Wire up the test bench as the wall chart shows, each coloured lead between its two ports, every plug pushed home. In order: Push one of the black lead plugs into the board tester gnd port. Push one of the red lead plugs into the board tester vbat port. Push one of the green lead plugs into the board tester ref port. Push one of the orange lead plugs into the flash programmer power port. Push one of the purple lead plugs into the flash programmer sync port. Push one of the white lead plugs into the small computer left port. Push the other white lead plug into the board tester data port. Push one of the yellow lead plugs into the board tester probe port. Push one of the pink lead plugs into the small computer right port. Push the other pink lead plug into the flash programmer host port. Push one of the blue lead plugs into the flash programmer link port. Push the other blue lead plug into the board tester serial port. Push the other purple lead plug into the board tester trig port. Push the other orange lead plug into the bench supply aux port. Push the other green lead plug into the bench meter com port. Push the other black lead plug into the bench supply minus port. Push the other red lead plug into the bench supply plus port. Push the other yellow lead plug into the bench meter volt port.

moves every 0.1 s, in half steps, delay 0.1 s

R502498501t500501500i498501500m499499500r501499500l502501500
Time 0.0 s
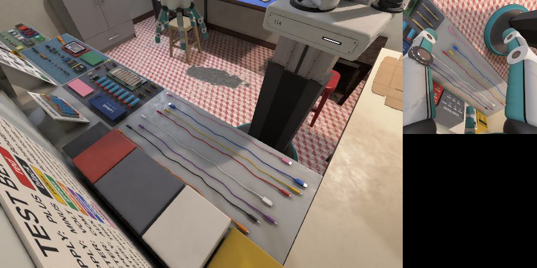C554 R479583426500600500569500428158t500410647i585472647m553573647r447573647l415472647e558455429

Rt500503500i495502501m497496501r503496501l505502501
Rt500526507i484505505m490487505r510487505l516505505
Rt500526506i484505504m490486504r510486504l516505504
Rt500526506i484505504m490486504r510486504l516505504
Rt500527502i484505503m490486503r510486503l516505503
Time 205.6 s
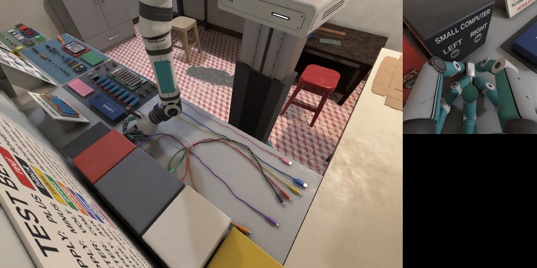C554 R417664371419558488537566565028t500471646i528491647m509513647r512483593l494498645e476526384

Rm498497500l503501498
Rm498496499
Rm498496500
Rm499498500
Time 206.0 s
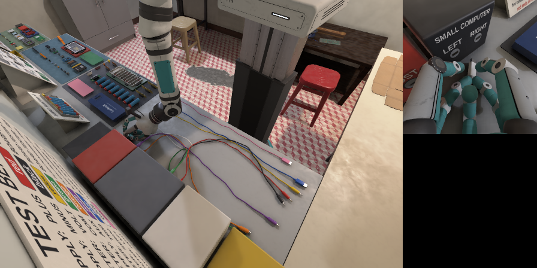C554 R417664371419558488537566565025t500471646i528491647m507510647r512483593l496499644e476526384

hold
hold
hold
hold
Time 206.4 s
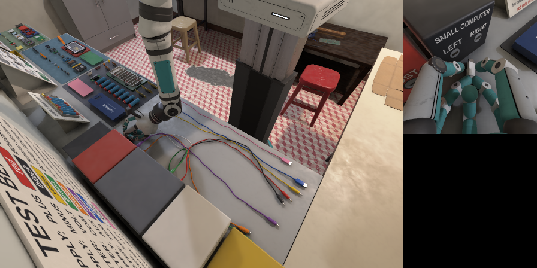C554 R417664371419558488537566565025t500471646i528491647m506509647r512483593l496498644e476526384

R503492503
R503486503
R502482505
R504482506
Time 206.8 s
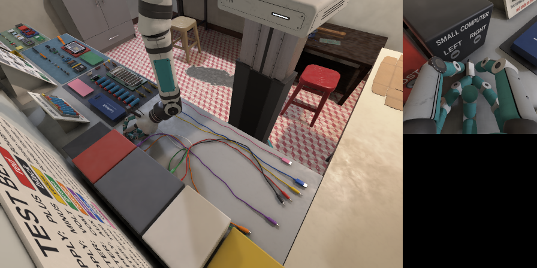C554 R418662372419558488537566565025t500471646i528491647m506509647r512483593l496499644e476525384

hold
R501496503
hold
hold
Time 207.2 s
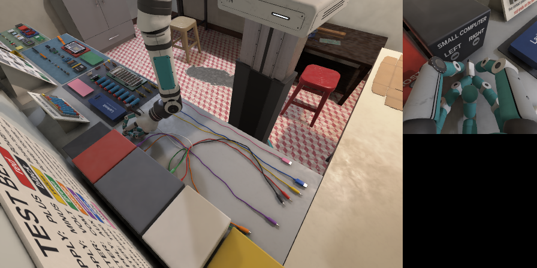C554 R418660372419558488537566565025t500471646i528491647m506509647r512483593l496499644e476523384

hold
Rm498497499l499500500
hold
hold
hold
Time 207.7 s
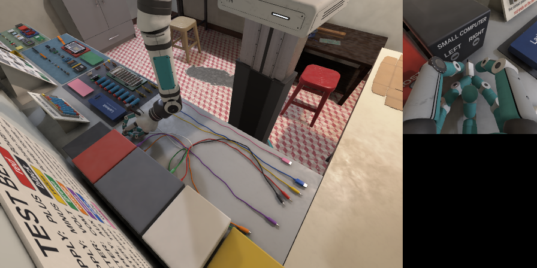C554 R418660372419558488537566565024t500471646i528491647m506508647r512483593l495498644e476523384

Rl501501500
hold
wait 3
Rm502503500l495499501
hold
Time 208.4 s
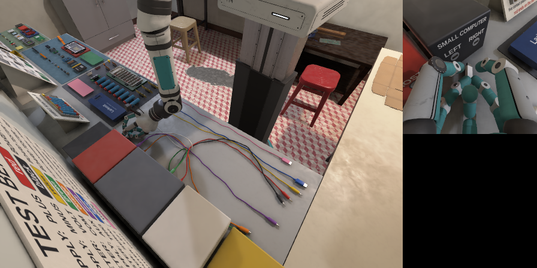C554 R418660372419558488537566565024t500471646i528491647m505507647r512483593l495498644e476523384

Rl495498502
Rm501501500l496499502
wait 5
Rm501502500l498499500
hold
Rl498499500
hold
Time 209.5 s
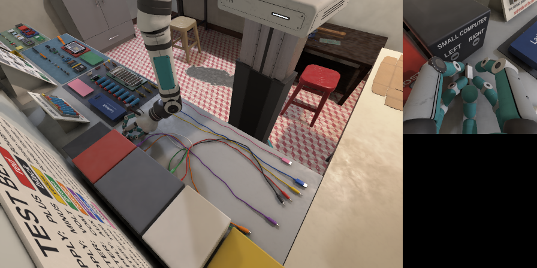C554 R418660372419558488537566565026t500471646i528491647m508511647r512483593l488496647e476523384

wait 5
R504504501
R504508499499500497500
R504512499
R500514500
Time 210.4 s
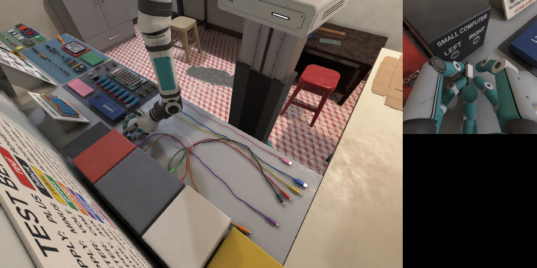C554 R418661372420558488538566565027t500471646i528491647m508512647r512483593l487496647e476523384

R499512502500498500500
R497506501
hold
Rm500501500
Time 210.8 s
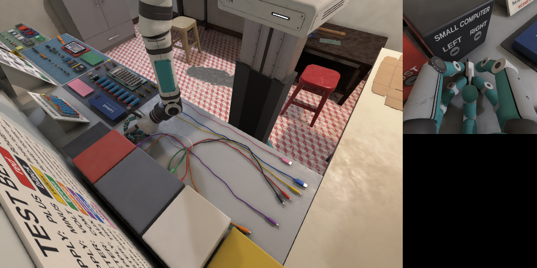C554 R418664372420558487538566565027t500471646i528491647m508511647r512483593l487495646e476526385

Rm499502500l498501500
Rm499503500
Rm499504500l497502501
Rm496500500l503504499
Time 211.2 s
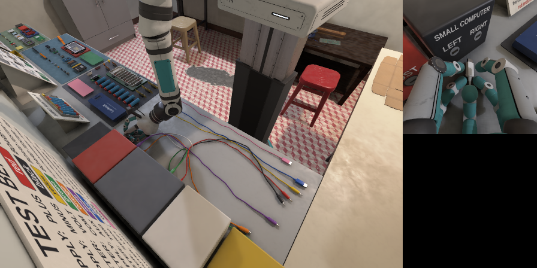C554 R418664372420558487538566565027t500471646i528491647m509511646r512483593l487495646e476526385

Rm495499499
hold
Rm495498499l503503499
Rm496498499l504502499
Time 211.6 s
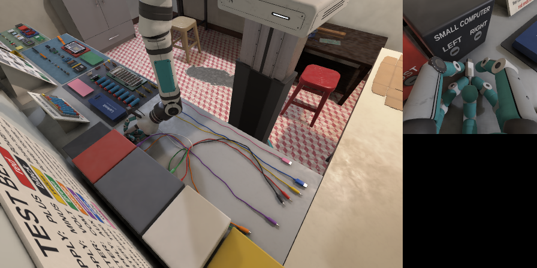C554 R418664372420558487538566565025t500471646i528491647m506509645r512483593l490498645e476526385

Rm497497499l504501499
Rm498497499l504500499
hold
Rm499496499l502500500
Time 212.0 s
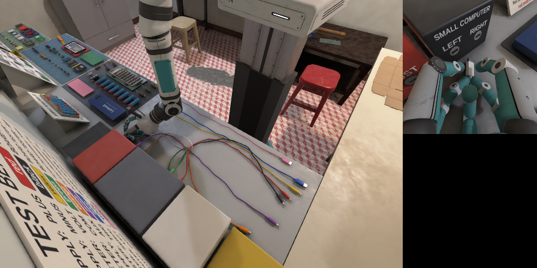C554 R418664372420559487538566565023t500471646i528491647m505507645r512483593l492498645e476526385

Rm498497499
hold
Rm498498499l502501499
hold
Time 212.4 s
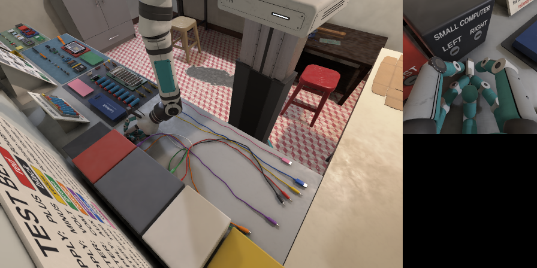C554 R418664372420559487538566565023t500471646i528491647m505506646r512483593l492497646e476526385

hold
R501496503
R503492503
R505486504
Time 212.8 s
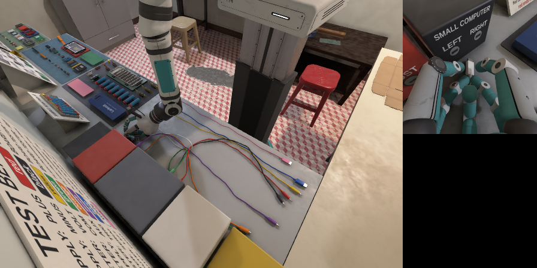C554 R418664372420559487538566565023t500471646i528491647m505506646r512483593l492497646e476526385

R507482505
R505482504
R505488504
R503492503
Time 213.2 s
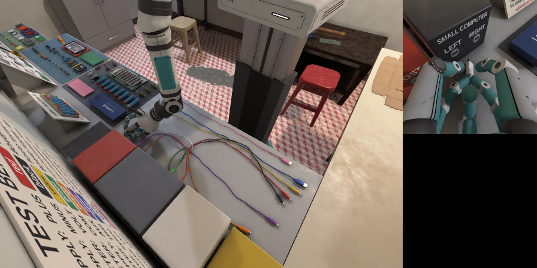C554 R419661372420559487538566565023t500471646i528491647m505506646r512483593l492497646e476523385

Rm498499499
hold
hold
hold
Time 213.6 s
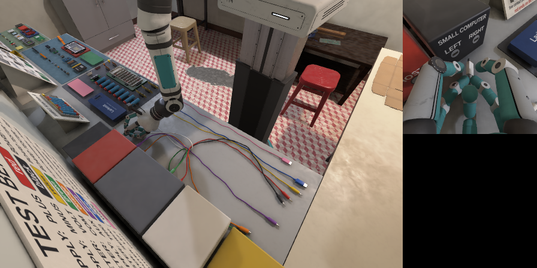C554 R420660373420558487538566565023t500471646i528491647m505506646r512483593l492497646e476522385

R504498508501502498500
R507498517503502499500
R510496527503502499500
R515496537505504498500
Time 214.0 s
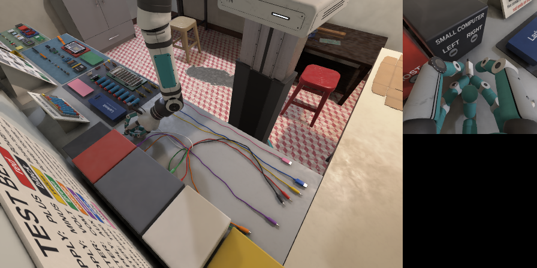C554 R420660374420559489539565566023t500471646i528491647m505506646r512483593l492497646e475521385

R522494546508502496500
R528494552510498497500
R532494555510494497500
R535496552509490499500
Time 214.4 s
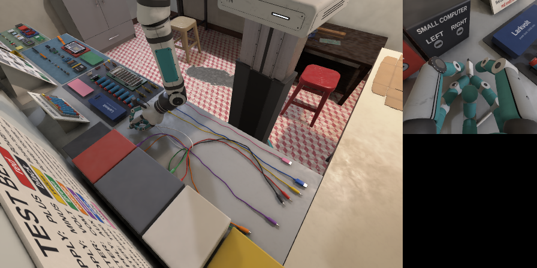C554 R425659383421561492540560569023t500471646i528491647m505506646r512483593l492497646e473519388

R535498546509482499500
R535500540509476499500
R531498532508472501500
R529498525506470500500
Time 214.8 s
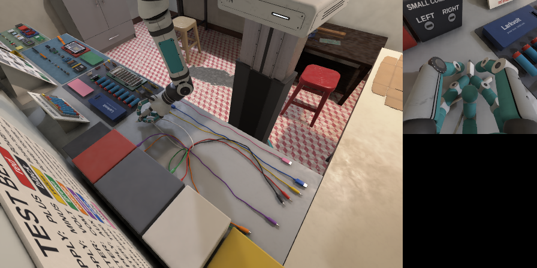C554 R432659393423563487532555577023t500471646i528491647m505506646r512483593l492497646e469519396

R528498516504466499500
R526498509504466501500
R522496503502470501500
R519498500500474500500
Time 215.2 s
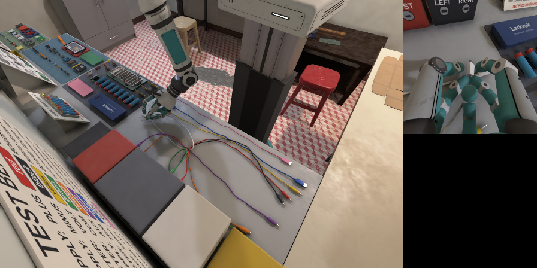C554 R438659396428563472512551585023t500471646i528491647m505506646r512483593l492497646e465519408

R513498498500482500500
R510498497500488500500
hold
hold
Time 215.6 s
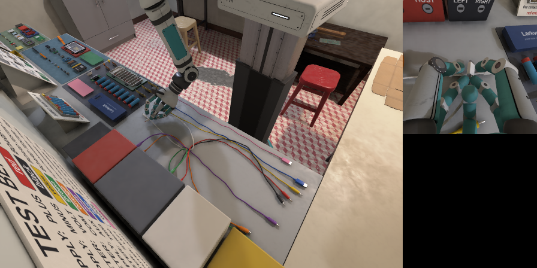C554 R441659395433564463500551586023t500471646i528491647m505506646r512483593l492497646e463519415

hold
hold
hold
hold
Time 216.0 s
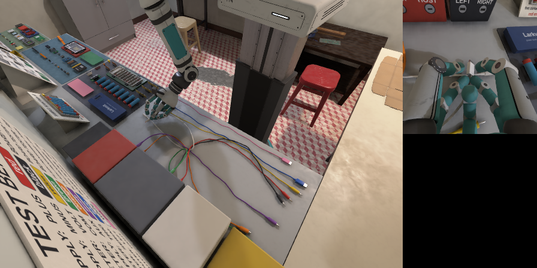C554 R441659395433564462500551586023t500471646i528491647m505506646r512483593l492497646e463519415

hold
hold
hold
hold
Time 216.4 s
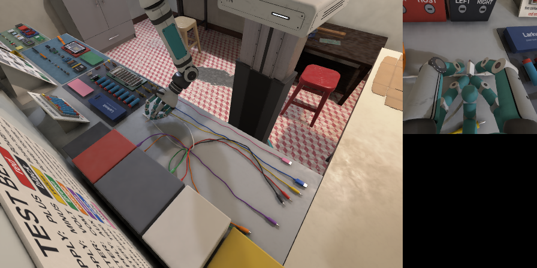C554 R441659395433564462500551586023t500471646i528491647m505506646r512483593l492497646e463519415

R502502501499500502500
R502506501
R502510501497502503500
R503512503497504503500
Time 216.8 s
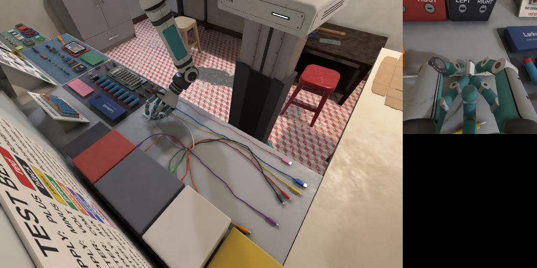C554 R441659395432563462499551586023t500471646i528491647m505506646r512483593l492497646e463520415

R504510501499504504500
R502506501499504504500
hold
hold
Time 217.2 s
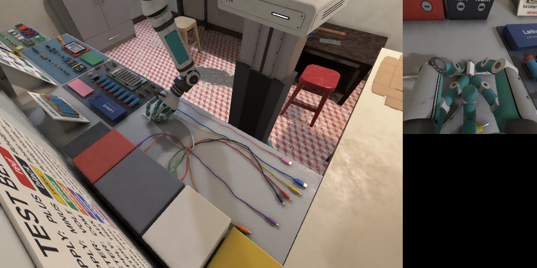C554 R441662395430561463500553585023t500471646i528491647m505506646r512483593l492497646e463524414

hold
hold
Rm502504500l496499500
hold
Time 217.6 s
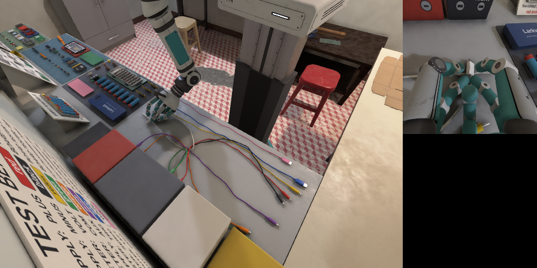C554 R441662395430561463501553585023t500471646i528491647m505506646r512483593l492497646e463525414

Rl496499500
Rm502503500l497499500
hold
hold
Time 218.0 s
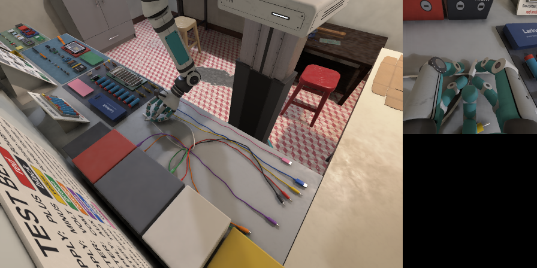C554 R441662395430561463501553585026t500471646i528491647m507510646r512483593l488496646e463525414

hold
hold
hold
hold
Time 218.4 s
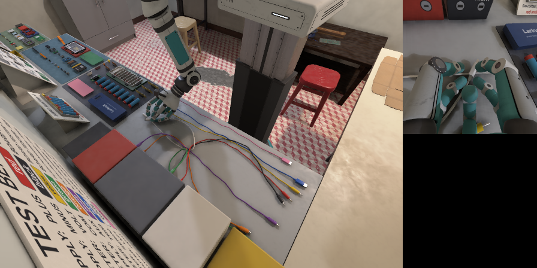C554 R441662395430561463501553585027t500471646i528491647m508511646r512483593l487495646e463525414

hold
hold
hold
hold
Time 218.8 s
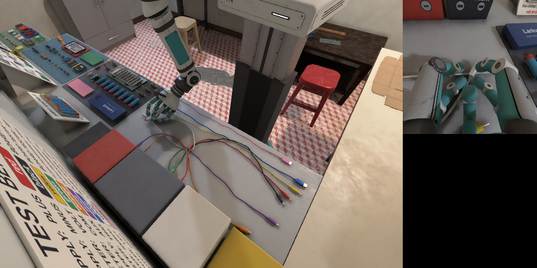C554 R441662395430561463501553585027t500471646i528491647m508511646r512483593l487495646e463525414

hold
hold
hold
hold
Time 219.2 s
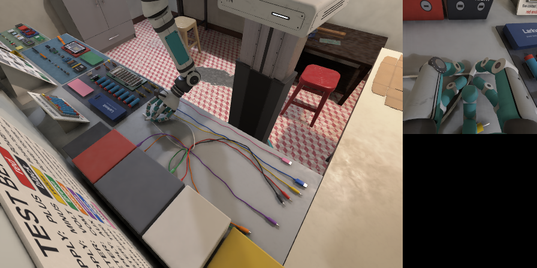C554 R441662395430561463501553585027t500471646i528491647m508511646r512483593l487495646e463525414

hold
hold
hold
hold
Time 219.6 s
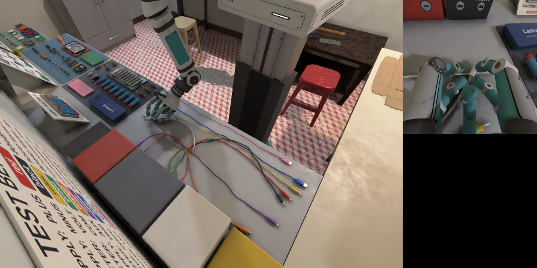C554 R441662395430561463501553585027t500471646i528491647m508511646r512483593l487495646e463525414

R502498501502504501500
R503500499503510499500
R501500496504518499500
R501498496509526499500
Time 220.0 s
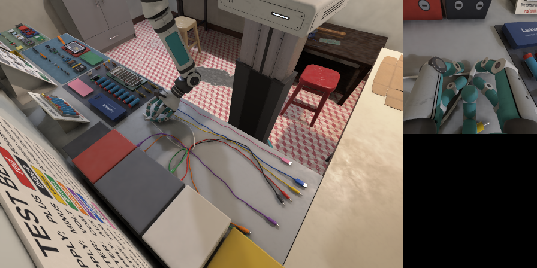C554 R441662395429561466504552585027t500471646i528491647m508511646r512483593l487495646e464525411

R501498496511530499500
R501498496509532499500
R501500496509532499500
R501498496510530497500
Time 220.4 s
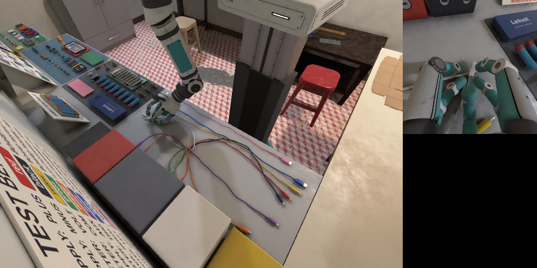C554 R441662395424563485522547586027t500471646i528491647m508511646r512483593l487495646e469523396

R503498497508524496500
R503498499505516498500
hold
hold
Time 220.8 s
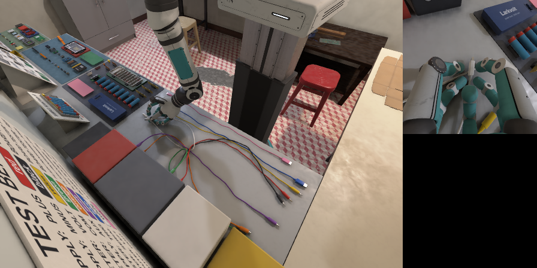C554 R441662395424565501537542583027t500471646i528491647m508511646r512483593l487495646e475521385

hold
R497502501509500503500
R497504501518500504500
hold
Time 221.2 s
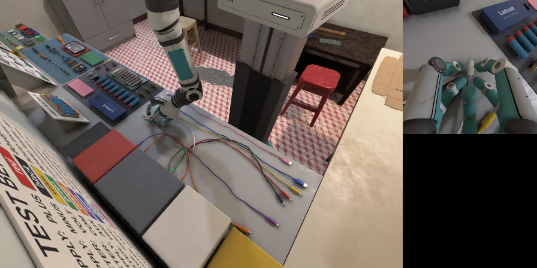C554 R441662395424564503537539584027t500471646i528491647m508511646r512483593l487495646e476521384

R502498501504500501500l499501501
Rm500500501l497501502
Rl497502502
R499500502m498496500l500502501
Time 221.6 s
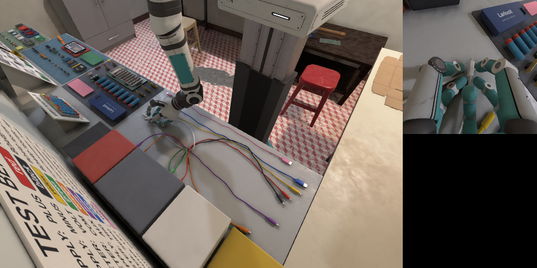C554 R441663395423563507537535586027t500471646i528491647m508512647r512483593l487495647e477522382

Rl503503499
Rl503504499
Rm497496499l503504499
Rl504502499
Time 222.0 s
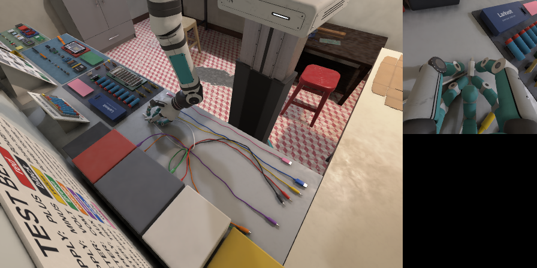C554 R441663395423563507537535586024t500471646i528491647m506508646r512483593l490498646e477522382

Rl504500499
hold
hold
hold
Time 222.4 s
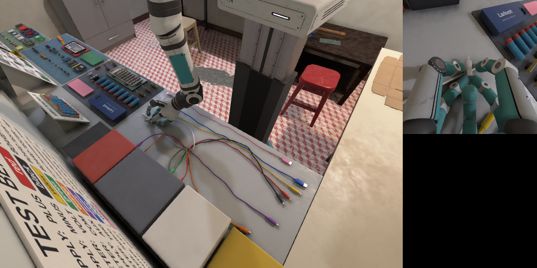C554 R441663395423563507537535586023t500471646i528491647m506507647r512483593l491498646e477523382

hold
R501496503496500501500
R501492503489498501500
R501488504481496500500
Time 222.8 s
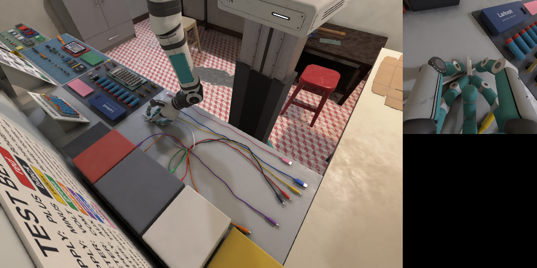C554 R441663395423563506537537585023t500471646i528491647m506507647r512483593l491497646e477522382

R501486504475494498500
R503488503472492496500
R506492502467490497500
R506494502467490497500
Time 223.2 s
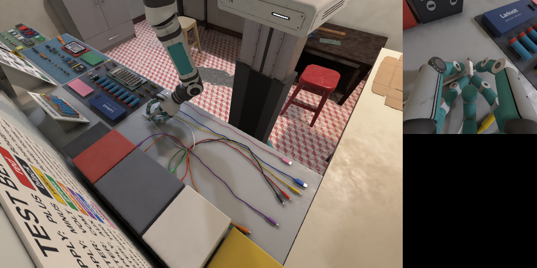C554 R441660394424564490534552579023t500471646i528491647m506507647r512483593l491497646e472520390

R508496503468490495500
R506496502467488493500
R506498502467488493500
R506498502467488493500
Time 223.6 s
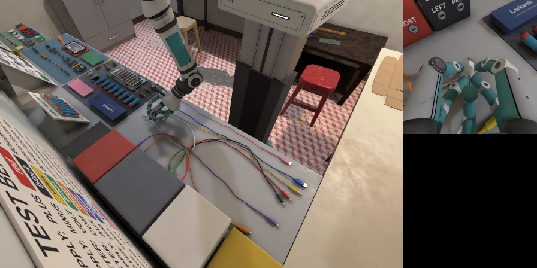C554 R442659394428563469531568567023t500471646i528491647m506507647r512483593l491497646e466521404

R506498500467488493500
R504496499467488491500
R506498502468488489500
R506498502470488490500
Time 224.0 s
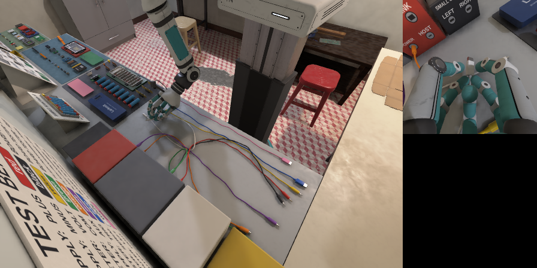C554 R443659393436558449531580552023t500471646i528491647m506507647r512483593l491497646e462523420

R504498501474488491500
R502498501479492493500
R504498501487494495500
hold
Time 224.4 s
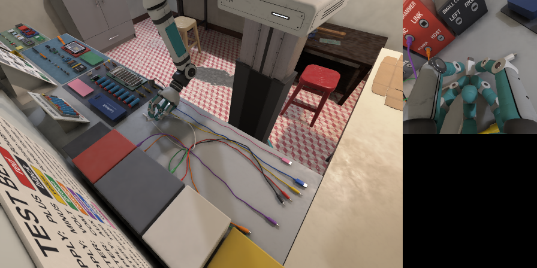C554 R444659393443551436533586539023t500471646i528491647m506507647r512483593l491497646e461526432

hold
R502500501498500499500
hold
R502498501500500500500
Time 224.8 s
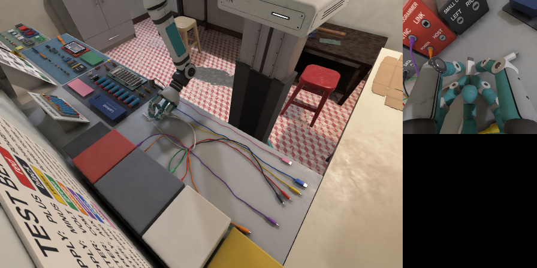C554 R444659393444551434534586538023t500471646i528491647m506507647r512483593l491497646e461527434

hold
hold
R499498497504500501500
R491496495509500505500
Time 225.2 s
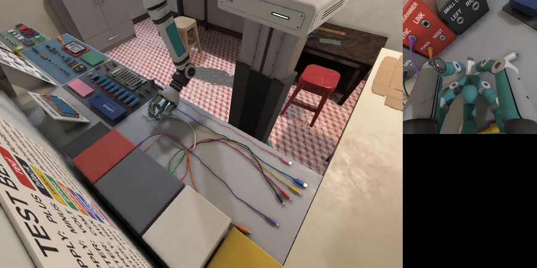C554 R444659393444551435534586538023t500471646i528491647m506507647r512483593l491497646e461527434

R484494490516500510500
R479494486521500512500
R474492484525502513500
R472492484526502516500
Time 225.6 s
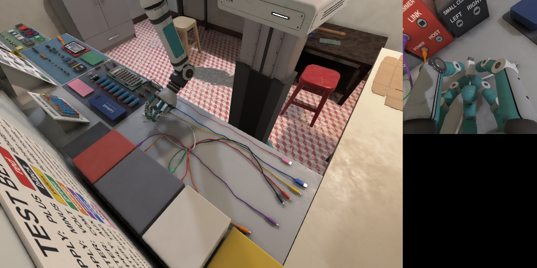C554 R440658390440555441528583549023t500471646i528491647m506507647r512483593l491497646e461524427

R476492485526502516500
R477492488525502513500
R482494490518500508500
R490496492511500506500
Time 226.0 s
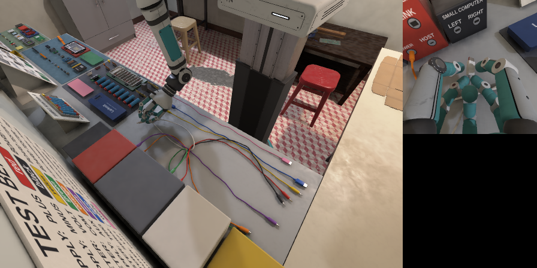C554 R434657387434558452520575563023t500471646i528491647m506507647r512483593l491497646e463520416

R496496499505500504500
hold
hold
hold
R495498496501496498500
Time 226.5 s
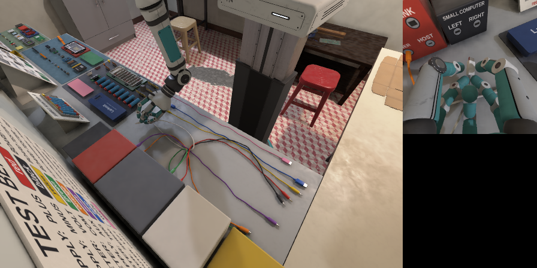C554 R433657387433558454518573566023t500471646i528491647m506507647r512483593l491497646e463519413

R486498493503492497500
R475498487504484495500
R468498483505478493500
R462496481505474491500
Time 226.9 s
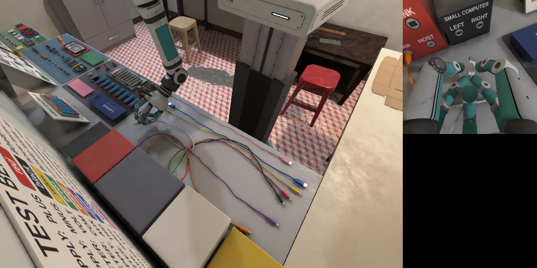C554 R430657385437561451516571568023t500471646i528491647m506507647r512483593l491497646e463517414

R459494477505472491500
R462496476505474493500
R468498476504476495500
R474498478503478499500
